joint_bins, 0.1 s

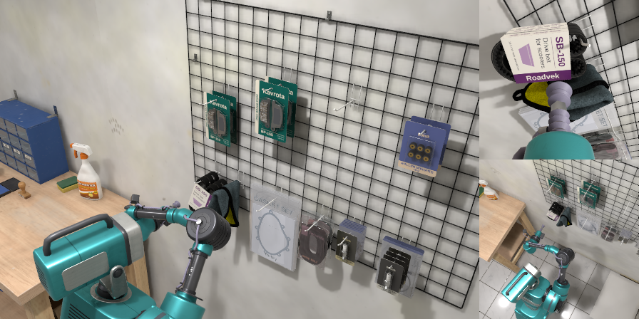R joints 149 -5 -94 102 -139 99 26, 432 127 1204, 100 2 -5, 5 -21 98, 40. Torso joints 434. Camera -406 -743 2042, 70 52 -49, 60 -80 0

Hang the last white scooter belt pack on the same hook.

128 128 128 128 128 128 128 255 128
